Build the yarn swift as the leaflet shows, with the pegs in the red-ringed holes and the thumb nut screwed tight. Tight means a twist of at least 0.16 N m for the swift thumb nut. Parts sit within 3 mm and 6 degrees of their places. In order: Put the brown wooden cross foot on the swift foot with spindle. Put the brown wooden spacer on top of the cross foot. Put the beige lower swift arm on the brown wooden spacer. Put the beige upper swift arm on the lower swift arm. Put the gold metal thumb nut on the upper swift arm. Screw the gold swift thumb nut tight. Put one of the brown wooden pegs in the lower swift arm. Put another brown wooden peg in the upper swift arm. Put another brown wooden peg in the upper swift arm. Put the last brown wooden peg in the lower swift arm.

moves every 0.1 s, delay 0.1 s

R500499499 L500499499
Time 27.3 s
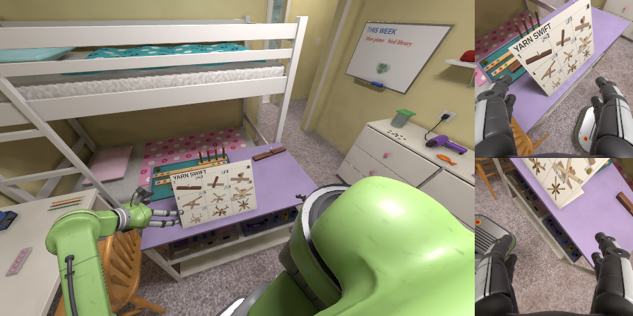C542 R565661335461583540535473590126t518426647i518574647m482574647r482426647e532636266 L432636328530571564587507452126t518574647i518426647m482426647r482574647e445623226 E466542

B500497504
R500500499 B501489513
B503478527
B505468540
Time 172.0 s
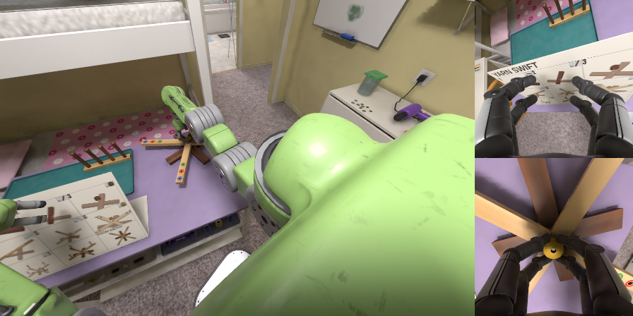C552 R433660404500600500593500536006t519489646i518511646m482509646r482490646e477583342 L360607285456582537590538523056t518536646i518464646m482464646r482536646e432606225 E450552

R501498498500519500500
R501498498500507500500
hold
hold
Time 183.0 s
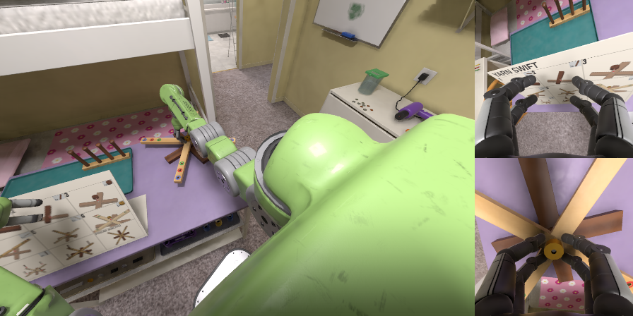C552 R433658404500600500421500439023t519480647i518520647m482519647r482481647e477597341 L360604285456582537590538523056t518536646i518464646m482464646r482536646e432604225 E450552

R501499499500444500500
R501499498500444500500
R501499498500444500500
R501499498500444500500
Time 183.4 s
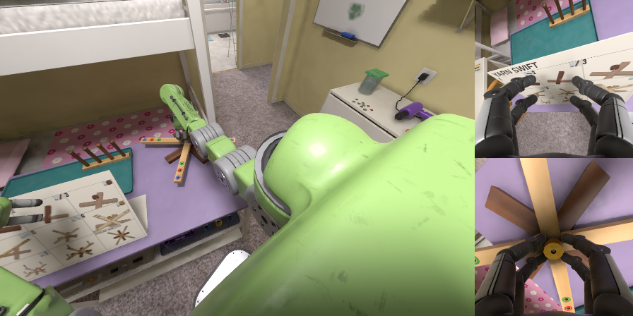C552 R433657404500600500502500400023t519480647i518520647m482519647r482481647e477598341 L360604285456582537590538523056t518536646i518464646m482464646r482536646e432604225 E450552

R500498498500445501500
R500498498500454501500
R501499499501465500500
R501499499501481500500
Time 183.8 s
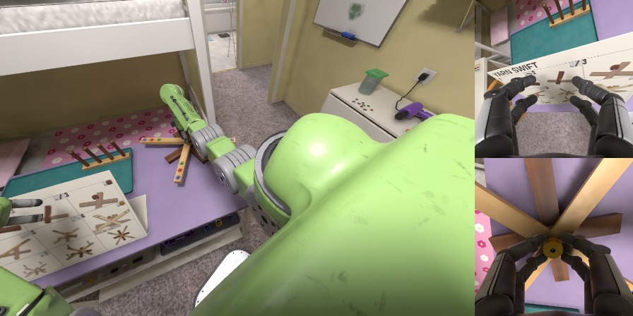C552 R433657404500600500564500423023t519480647i518520647m482519647r482481647e478599341 L360604285456582537590538523056t518536646i518464646m482464646r482536646e432604225 E450552

R501499498500493500500
hold
hold
Rt500503500i500497500m500497500r500503500
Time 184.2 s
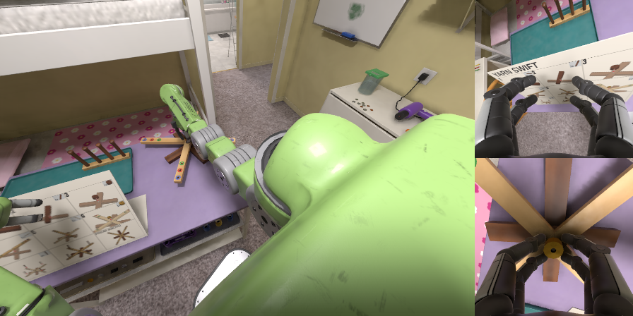C552 R433657404500600500576500436023t519480647i518519647m482519647r482481647e478599341 L360604285456582537590538523056t518536646i518464646m482464646r482536646e432604225 E450552

R500498498t500506500i500495500m500495500r500505500
Ri500495500m500495500r500505500
R500499498t500506500i500495500m500495500r500505500
R501500498t500503500i500495500m500495500r500505500
R501500498500502500500t500500499i500499500m500495500r500505500
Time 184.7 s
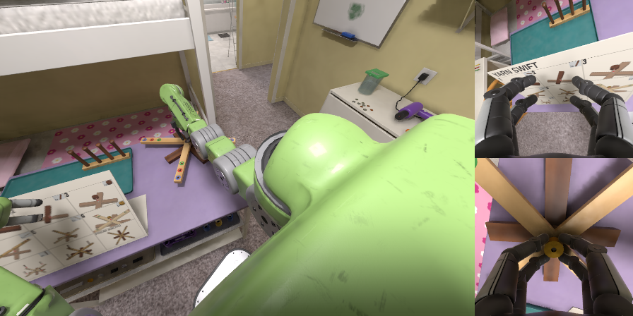C552 R432657404500600500576500435013t519486647i518515647m482514647r482486647e477599341 L360604285456582537590538523056t518536646i518464646m482464646r482536646e432604225 E450552

R501500498500513500500m500494500r500505500
R501499498500526500500t500506498i500494498m500496498r500504498
R501499498500540500500t500509498i500491497m500494497r500506497
R501499498500551500500i500492497m500496497r500505497
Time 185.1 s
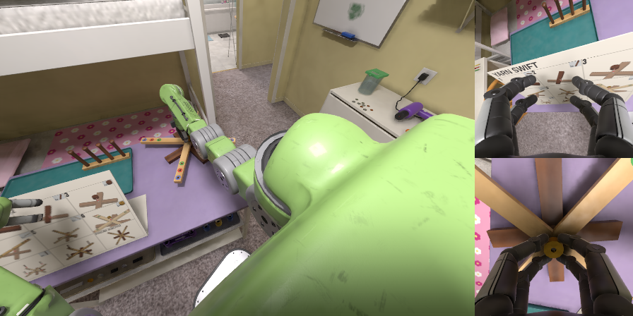C552 R432657404500600500563500422012t519486647i518513647m482510647r482490647e477599341 L360604285456582537590538523056t518536646i518464646m482464646r482536646e432604225 E450552

R501499498500556500500i500492497m500494497r500506497
R501499497500556500500t499507497i500492497m500493497r500507497
R501498497500556500500i500491496r500508497
R501498498500556500500t499507497i500491496m500492497
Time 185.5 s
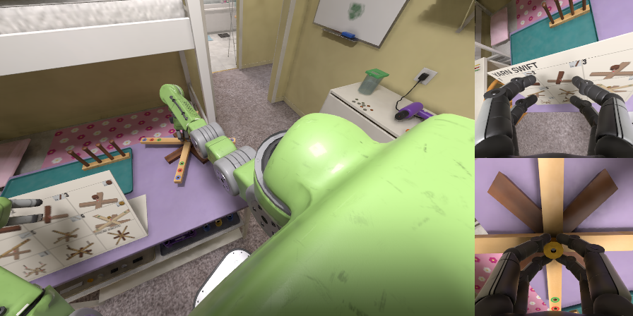C552 R432658404500600500490500401007t519488647i518511646m482509646r482490646e477597340 L360604285456582537590538523056t518536646i518464646m482464646r482536646e432604224 E450552

R501498498500557500500e499495501
R501498498500557500500
R501498498500557500500
R501498497500556500500
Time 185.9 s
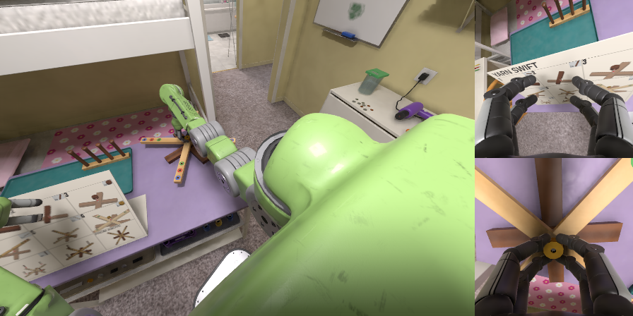C552 R432657404500600500414500449007t519489647i518511646m482509646r482491646e477594340 L360604285456582537590538523056t518536646i518464646m482464646r482536646e432604224 E450552

R501498497500556500500
R500498498500557500500
R500498498500557500500e498491500
R500498497500556500500
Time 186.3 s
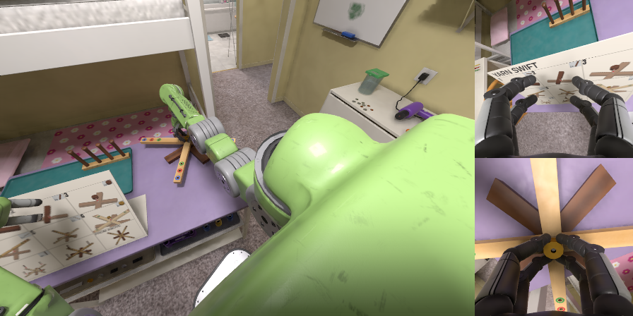C552 R432657404500600500402500519007t519489647i518511646m482509646r482491646e477591341 L360604285456582537590538523056t518536646i518464646m482464646r482536646e432604224 E450552

R500498497500556500500e499499501 Le499499501
R500498498500556500500
R500498498501556500500
R500498498501557500500
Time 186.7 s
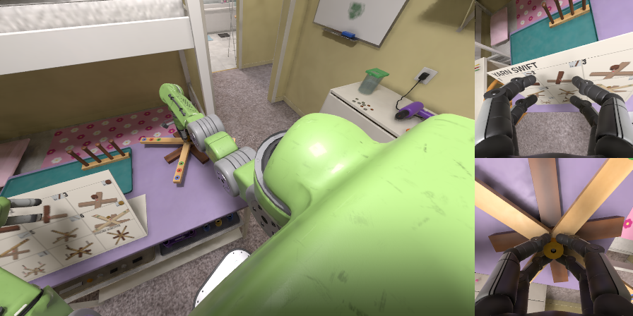C552 R432657404500600499457501590007t519489647i518511646m482509646r482491646e477588341 L360603285456582537590538523056t518536646i518464646m482464646r482536646e432603224 E450552

R500498498500556500500
R500498498500556500500
R500498498501556500500
R500498498501557500500
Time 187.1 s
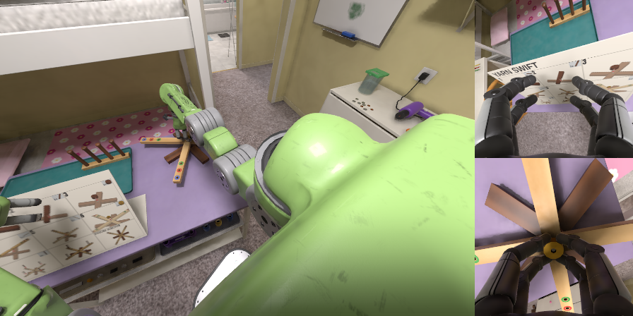C552 R432657404500600499537501593007t519489647i518511646m482509646r482491646e477582341 L360603285456582537590538523056t518536646i518464646m482464646r482536646e432603224 E450552

R500498499500557500500
R500499499500555500500
R500499499501546500500
R501498499501534500500
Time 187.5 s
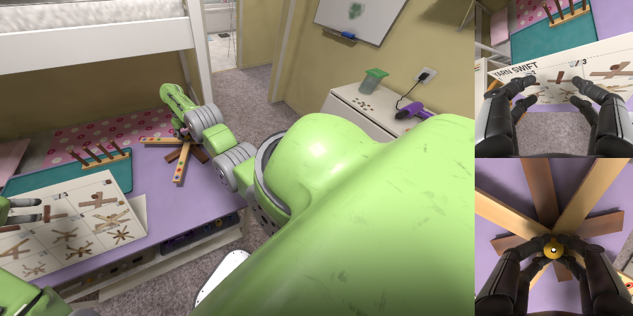C552 R432657404500600499593500537007t519489646i518511646m482509646r482491646e477582342 L360603285456582537590538523056t518536646i518464646m482464646r482536646e432603225 E450552

R501498499500519500500
R501498499500507500500
hold
hold
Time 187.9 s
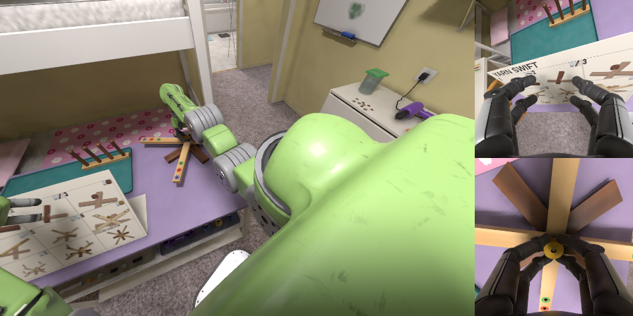C552 R432657404500600499599500513007t519489646i518511646m482509646r482491646e477582342 L360603285456582537590538523056t518536646i518464646m482464646r482536646e432603225 E450552

Re500507500 L504496505500500499500t500503500i500497500m500497500r500503500
Rt499503498i500495498m500497498r500503498e500506500 L508493513500500498500t500505500i500495500m500495500r500505500e494497513
Rt499497500i500502500m500504500r500496500e500507500 L514489525500501497500
Rt499493500i500507500m500509500r500491500 L519486536499502496500
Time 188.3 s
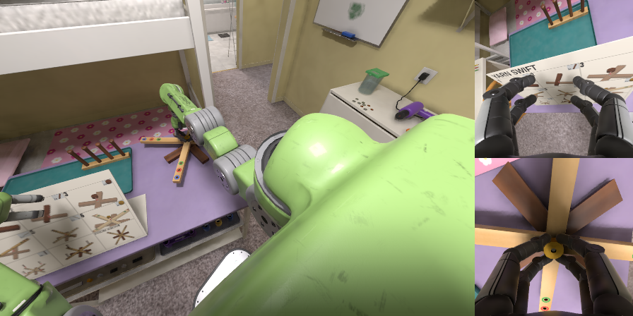C552 R432656404500600500599500514008t519488646i518512646m482509646r482490646e477583341 L362601289458583536590536523062t518539646i518461646m482461646r482539646e430600229 E450552

Rt500493500i500508500m500510501r500490501 L525483546500502494500
R501499498500498500500t500494500m500509501r500492501 L529484551501502493500
R501500498500487500500t500498500m500505500r500497500 L532486553504503492500
R501500497500474500500i500500501m500501500 L534491553506504492500
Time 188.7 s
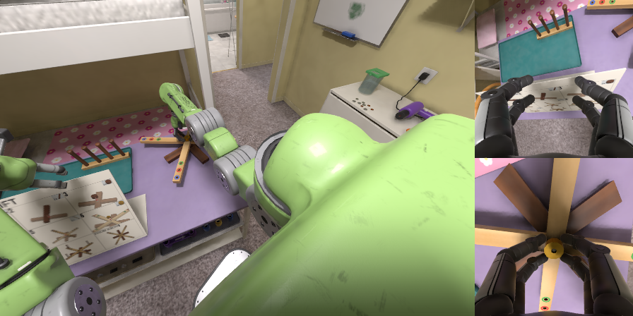C552 R432656404500600500599500515022t518481646i518519646m482519647r482481646e477584341 L371596306465586537593529521065t518540646i518459646m482459646r482541646e430592237 E450552

R501499497500460500500t500501500m500499500 L535499550508504492500
R501499497500449500500i500499500 L537507547510504492500
R501499498500445500500 L538515543512504492500
R501499497500444500500 L539521540513504492500
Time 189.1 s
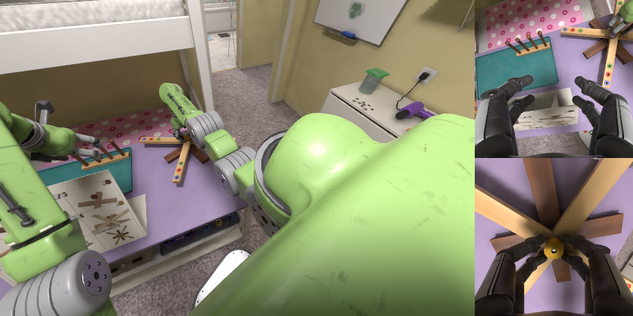C552 R432657403500600500577500564022t518481646i518519647m482520647r482481646e477587340 L387595329477586546597516518065t518540646i518459646m482459646r482541646e433587246 E450552

R500498498500443501500 L540527536514503493500
R501499497500443500500 L541531532515502494500
R501498498500444500500 L542536529514502495500
R501499497500444500500 L542538526513501496500
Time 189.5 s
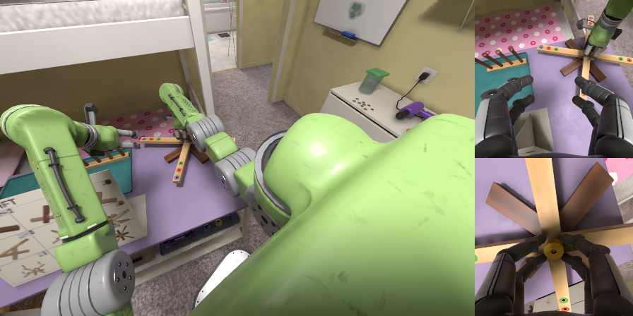C552 R432657403500600500494500600022t518481646i518519646m482519647r482481646e477591340 L406608347489576564599501515065t518540646i518459646m482459646r482541646e441602246 E450552

R501498498500443500500 L543540525513500498500
R501500498500443500500 L543542523512499499500
R500498499500444500500 L544543522510497499500
R501499498500444500500 L544543522509496500500
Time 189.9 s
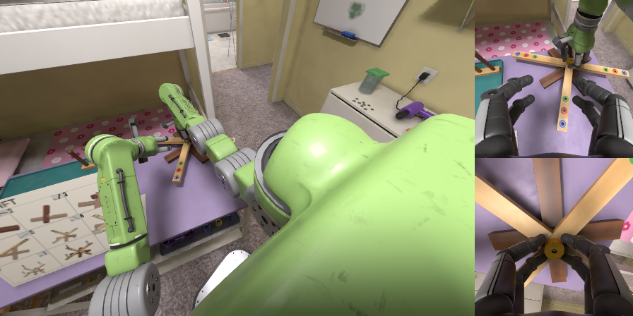C552 R432657404500600500422500562022t518481646i518519646m482519647r482481646e477594340 L424624359491565575599496516065t518540646i518459646m482459646r482541646e450615243 E450552

R501499498500444500500 L544544522508496501500
R501499498500444500500 L543544522506495502500
R500498498500443500500 L542544523504494503500
R500498498500447500500 L535538519503495503500
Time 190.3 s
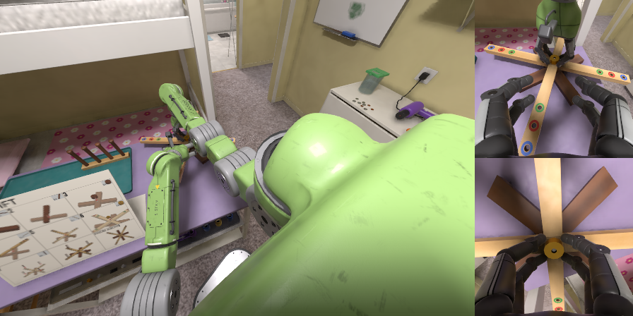C552 R432657404500600500400500495022t518481646i518519646m482519647r482481646e477596340 L440641368486559579598495522065t518540646i518459646m482459646r482541646e456621243 E450552

R501499498500467500500 L519521509502497502500
R500499498500488500500 L505506501
R500499497e500506500 Le500516503
R500498497501500500500
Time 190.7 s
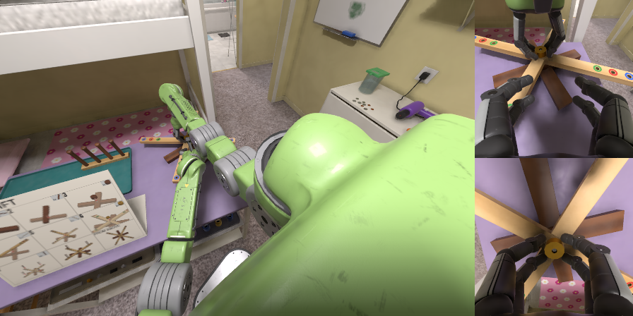C552 R432657403500600500415500447022t518481646i518519646m482519647r482481646e477597340 L449651373480557579596497526065t518540646i518459646m482459646r482541646e460623246 E450552

Re499507501
hold
hold
R501498498500488500500e500492502 L502504502e500492504
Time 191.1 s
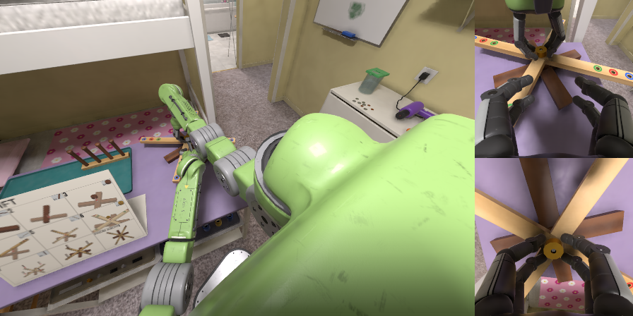C552 R432657403500600500415500447022t518481646i518519646m482519647r482481646e477598340 L449651374480557580596497526065t518540646i518459646m482459646r482541646e460627247 E450552

R501498498499474500500 L504510506e502492507
R501498498500460500500 L506515510500499501500
R501500498500451500500 L507521512499499501500
R500498499500446500500 L508520514500499501500
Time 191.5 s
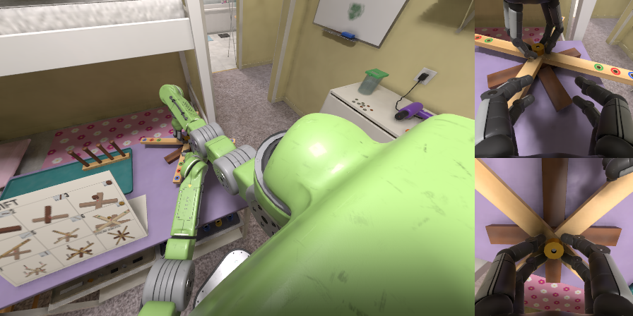C552 R432658404500600500446500416022t518481646i518519646m482519647r482481646e477598340 L451657377479557579596498527065t518540646i518459646m482459646r482541646e462625251 E450552

R501499498500445500500 L507521512500500501500
R501498497500445500500 L505518507500500501500
R500498497500445500500 L503515503
R500498498500445500500 L501513500
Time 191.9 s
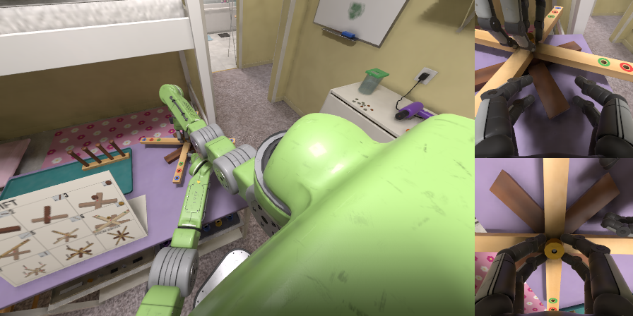C552 R432658403500600500513500401022t518481646i518519646m482519647r482481646e477599340 L453665382478557579596500528065t518540646i518459646m482459646r482541646e463624255 E450552

R501499498500447500500 L500510499
R501499498500456500500 L501506499
R501499498500467500500 L502500501
R501498498500481501500 L502499501
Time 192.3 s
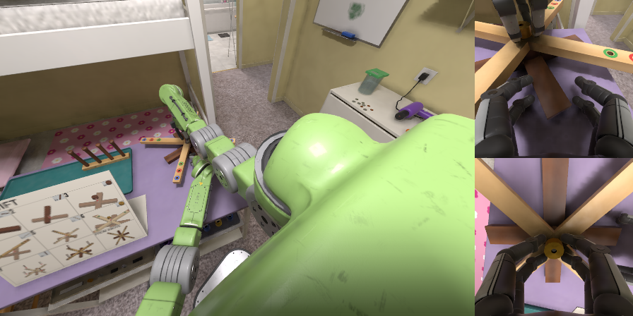C552 R432658403501600500581499441022t518481646i518519646m482519647r482481646e477599340 L454670383478557579596500528065t518540646i518459646m482459646r482541646e463624256 E450552

L502499500
hold
hold
hold
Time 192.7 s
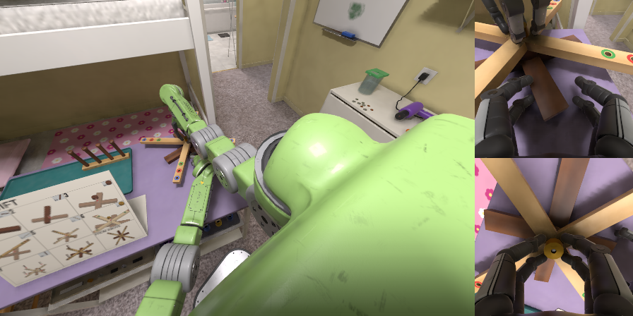C552 R432658403500600500587500450022t518481646i518519646m482519647r482481646e477600340 L455670383478557579596500528065t518540646i518459646m482459646r482541646e463624257 E450552

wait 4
R500498497t500505500i500495500m500495500r500504500
R500497497
R500498497t500505500i500495500m500495500r500504500
Rt500505500i500495500m500495500r500504500
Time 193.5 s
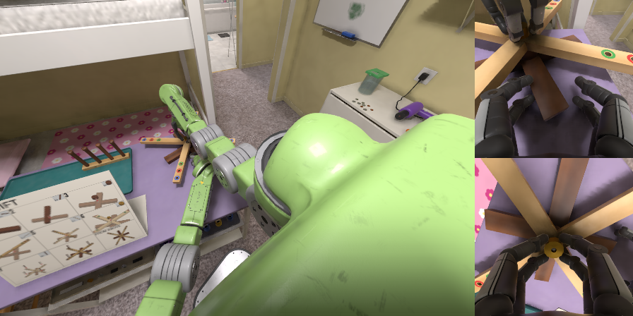C552 R432657403500600500586500450014t518486647i518515647m482515647r482484646e477600340 L455670383478557579596500528065t518540646i518459646m482459646r482541646e463624257 E450552

Rt500499500i500500499m500495500r500504500
R500500498500502500500t500499500m500495500r500504501
R500500498500513500500m500497500r500504501
R501499498501527500500m500500499r500505500
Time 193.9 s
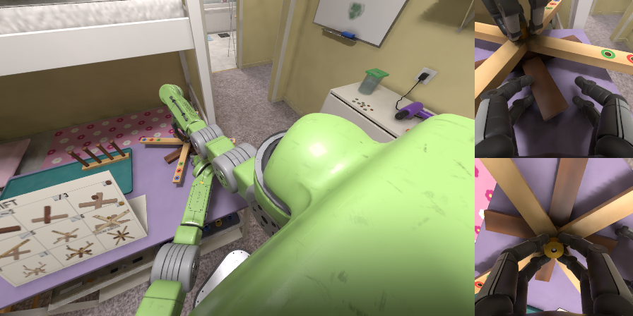C552 R432658403500600499585500447014t518485647i518515646m482511647r482488647e477600340 L455670383478557579596500528065t518540646i518459646m482459646r482541646e463624257 E450552

R501498498501542499500i500501501r500506500
R501499498500553499500r500506500
R501499498500558500500t500505498i500496499m500494498r500504498
R502499498500560500500t500509497i500489496m500489497r500507496
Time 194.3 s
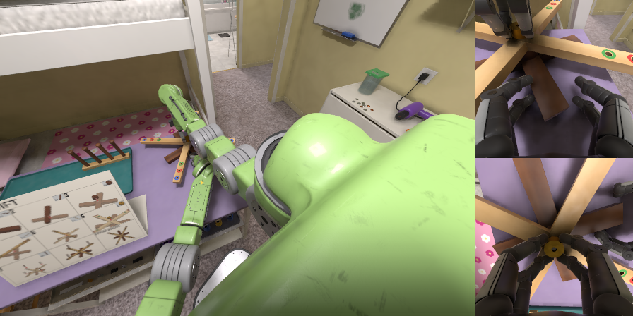C552 R432658403500600500535500406016t518484647i518516647m482511646r482493648e477599340 L455670383478557579596500528065t518540646i518459646m482459646r482541646e464624257 E450552

R502499497500559500500m500490497
R502499497500559500500t500509497r500507496
R501499497500560500500
R501498497500560500500t500508497
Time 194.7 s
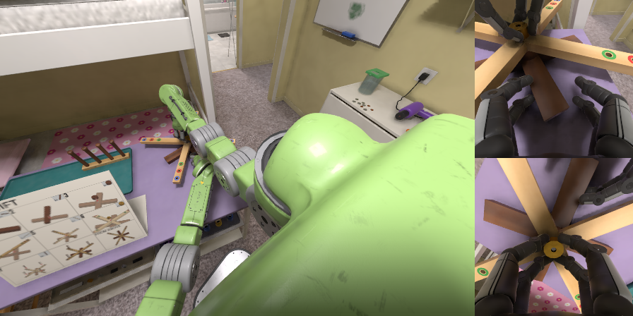C552 R432658403500600500441500419012t519486647i518514646m482507645r482493646e477597340 L455670383478557579596500528065t518540646i518459646m482459646r482541646e463624257 E450552

R501498497500559500500
R500498497500559500500
R500498497500559500500
R500498497500559500500
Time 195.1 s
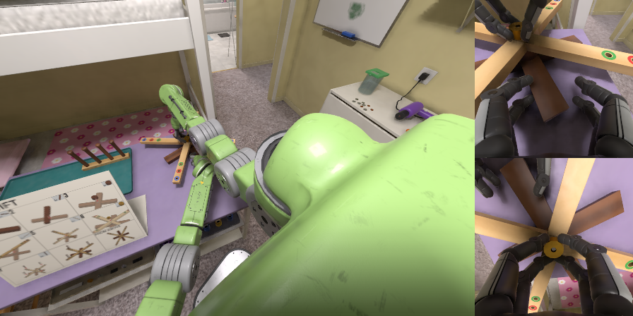C552 R432658403500600500402500482012t519486647i518514646m482507645r482493646e477594340 L455670383478557579596500528065t518540646i518459646m482459646r482541646e463624257 E450552

R500498497500559500500 Lm500500501
R500498497501559500500m500492497r500509496
R499498497501559500500
R499498497500558501500 Lm500501500
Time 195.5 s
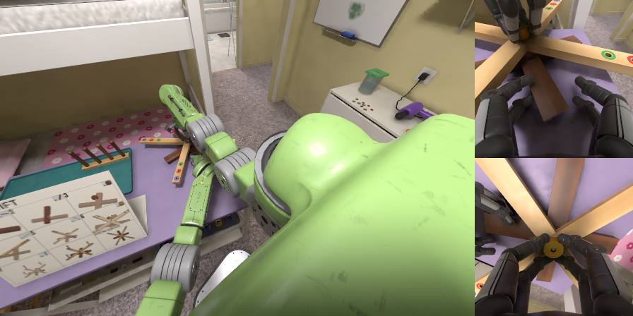C552 R432658403501600500430500571011t519487647i518513646m482507645r482493646e477588340 L454670383478557579596500528065t518540646i518459646m482458647r482541646e463624257 E450552

R499498497500549501500
R499498497500536500500
R499498498501520500500 Lm500502500
hold
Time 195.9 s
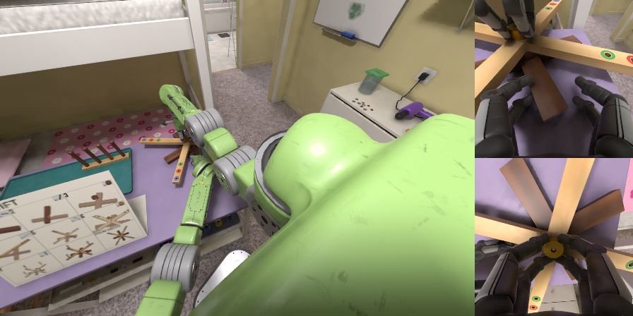C552 R432658403500600500477500597011t519487647i518513646m482507645r482493646e476584340 L454670383478557579596500528065t518540646i518459646m482458647r482541646e463624257 E450552

hold
R499498498500510501500e499504500
R499498498500520501500e500511500 Lm500502499e500500502
R499498498500531500500
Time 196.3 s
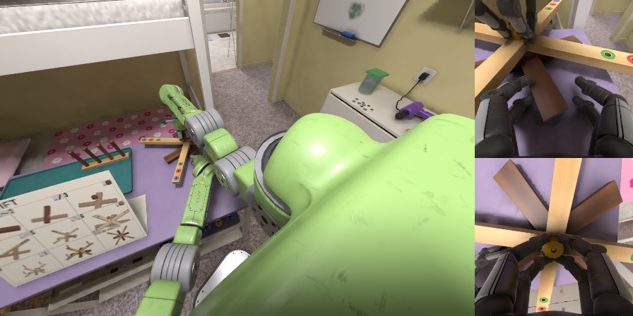C552 R432657403500600500492500600011t519487647i518513646m482507645r482493646e477586340 L454669383478557579596500528065t518540646i518459646m482459647r482541646e463624257 E450552

R499498498500537500500
R499498498500534500500
R499498498501526500500
R499498498501515500500
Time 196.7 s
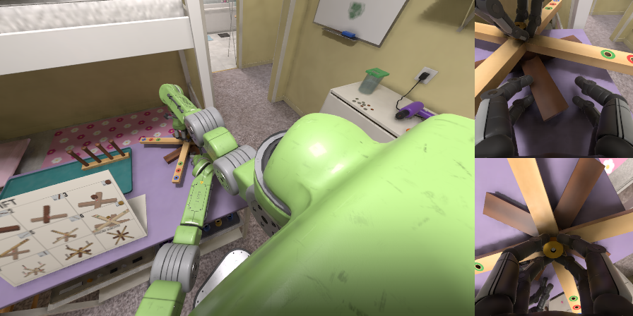C552 R432657403500600500538500592009t519487646i518512645m482507646r482494646e476583341 L454669383478557579596500528065t518540646i518459646m482459646r482541646e463624257 E450552

hold
Lm500501500
hold
R499498498500501501500 Lm500502501
R499498498500508501500e500503501
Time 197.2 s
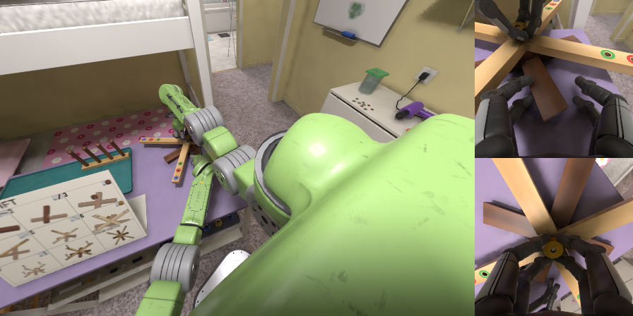C552 R432657403500600500543500590009t519487646i518512645m482507646r482494646e476583340 L454669383478557579596500528065t518540646i518459646m482459646r482541646e463624257 E450552

R499498498500515500500e500507500 Le500500501
R499498498501518500500e499508499 Lm500502500
R499498498501518500500e500508500 Le500497502
R500498498500512500500
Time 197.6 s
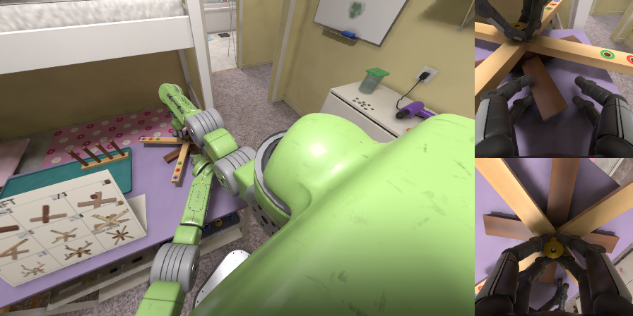C552 R432657403500600500560500580010t519487647i518512645m482508646r482496645e477585340 L454668383478557579596500528065t518540646i518459646m482459647r482541646e463623257 E450552

R500498499r500505497 L500499499
hold
hold
R500498498501512500500e499506500 Le500498502
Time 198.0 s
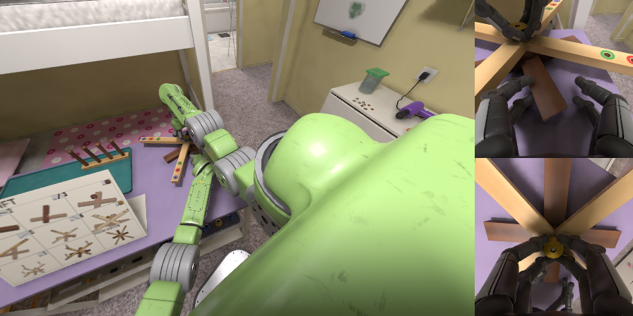C552 R432657403500600500566500575010t519486647i518512645m482508646r482496645e477586340 L454668383478557579596500528065t518540646i518459646m482459647r482541646e463623257 E450552

R500498498501522500500e500510500 Le500497502
R500498498500517500500
Ri500494498r500504498
R500498499
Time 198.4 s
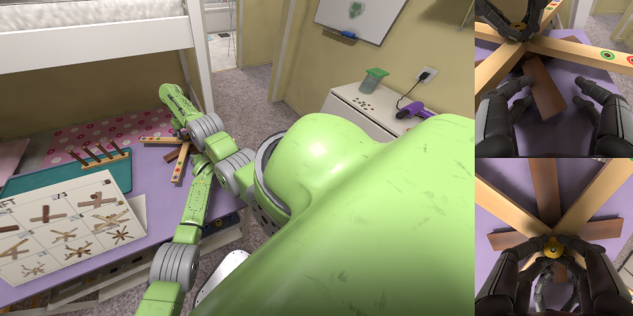C552 R432657403500600500579500561010t519486647i518512645m482508646r482496645e477588340 L454668383478557579596500528065t518540646i518459646m482459647r482541646e463622257 E450552

Lm500503499
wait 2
Rt500507498i500496498m500493497r500503499
Rt500502499i500499499m500498499r500501499
Rt500499500i500501500m500501500r500499500
Rt500499500i500501500m500501500r500498500
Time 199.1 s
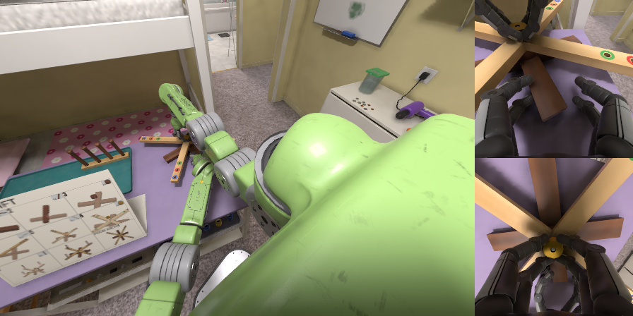C552 R432657403500600500580500561010t519486647i518512645m482508646r482496645e477588340 L454668383478557579596500528065t518540646i518459646m482459646r482541646e463622257 E450552

Rt500498500i500502500m500501500r500497500 Lm500504500
Rt500498500i500502500m500502500r500496500
Rt500495499i500506500m500507499r500491500
Rt499488500i500513501m500514500r500478501
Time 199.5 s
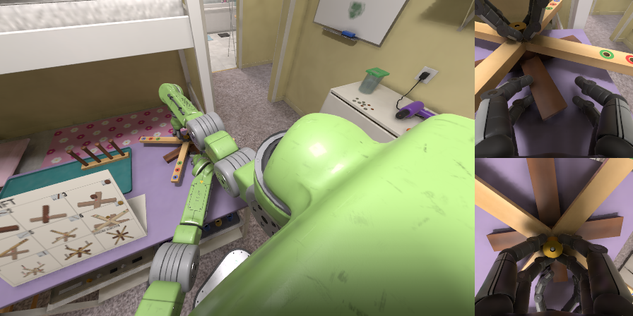C552 R432657403500600500580500560016t519482647i518515646m482511646r482494645e477588340 L454668383478557579596500528065t518540646i518459646m482459646r482541646e463622257 E450552

Rt499485500i500517501m500516501r500471501
Rt500492500i500510501m500512501r500475500
Rt500499500i500504500r500492500
Rr500502501
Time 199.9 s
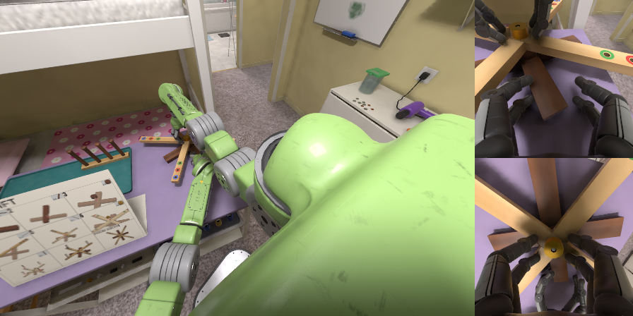C552 R432657403500600500580500560044t518469647i518529647m482527647r482466646e477588340 L455668383478557579596500528065t518540646i518459646m482460646r482541646e463622257 E450552

Rr500505501 Lm500503501
hold
hold
R501494498t500498500i500502500m500503500r500499500e500502499 L499499497m500503500
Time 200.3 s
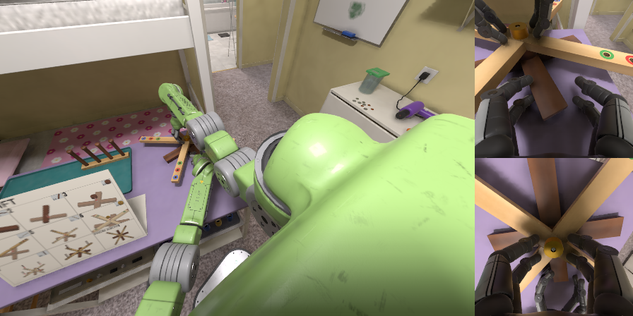C552 R432657403500600500580500560042t518471647i518529647m482528647r482470647e477588340 L455668383478557579596500528065t518540646i518459646m482459647r482541646e463622257 E450552

R501489498e500502499 L497498496
R500485498e500500499 L497491496
R500484498e499497501 L499484497m500499499
R500483497e499494501 L500482496501500499500m500498499e499501496
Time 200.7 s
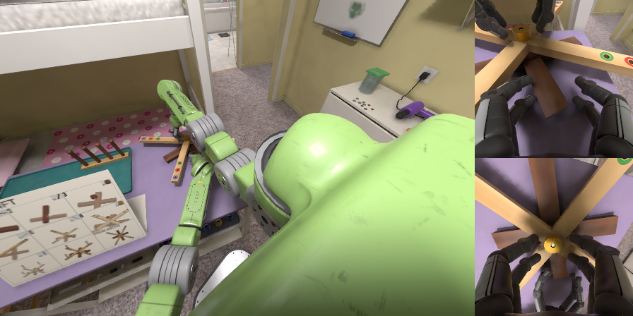C552 R432652403500600500580500560046t518469647i518531647m482531647r482469647e477589340 L454666382478557579596499528065t518540646i518459646m482462647r482541646e463623256 E450552

R501483498e499496501 L499481492502501498500m500497500
R501483498e499498502 L495476484504502495500e497504494
R501482498 L491466478506503492500e490511474
R501484497e499497501 L483458471506503490500e486510471
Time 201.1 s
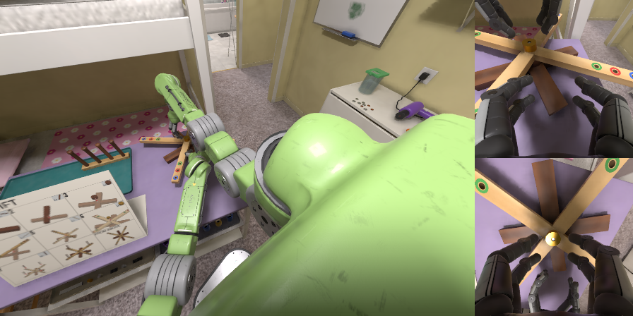C552 R432647403500600500580500560046t518469647i518531647m482531647r482469647e477589340 L453658378482555581596493526065t518540646i518459646m482459647r482541646e462625251 E450552

R501485497 L474453468504502489500
R499488498502498501500e501496498 L466450470500500489500e490498488
R499494498505494503500 L461453472496498490500
R498499498508487505500 L457454475494496492500
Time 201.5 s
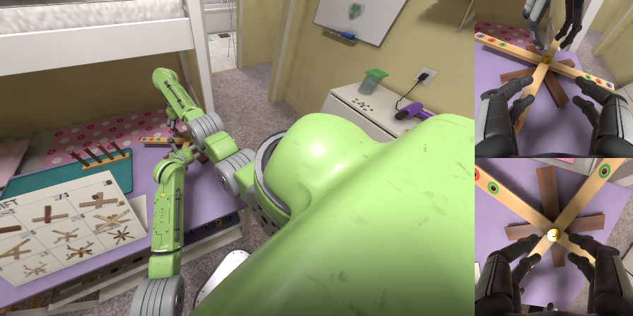C552 R432641403498600503577500563046t518469647i518531647m482531647r482469647e478589339 L439636365492555583594476525065t518540646i518459646m482459647r482541646e454627240 E450552

R496500497512481507500 L454457477492494493500
R494501496515476506500 L452460479490493495500
R492500496517472505500 L451462481488492496500
R491499497518469503500 L450465482488491497500
